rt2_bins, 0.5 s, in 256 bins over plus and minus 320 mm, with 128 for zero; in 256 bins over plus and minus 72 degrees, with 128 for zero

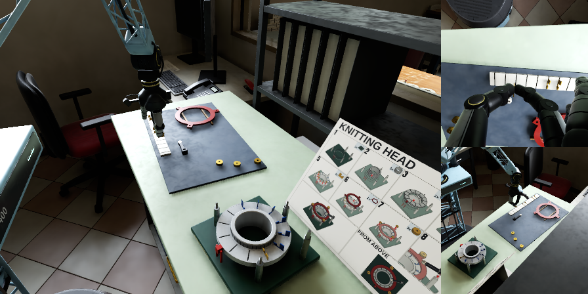R 499 418 84, 1 -1 -100, -12 99 -2, 0, tips 0 -11 175, 30 119 162, 0 8 177, -30 119 162. Base. Camera 476 -516 632, 23 79 -57, 96 -28 0

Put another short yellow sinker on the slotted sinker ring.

0 140 79 141 128 129 148 255 128 128 128 128 123 131 128 128 128 128 123 131 128 128 128
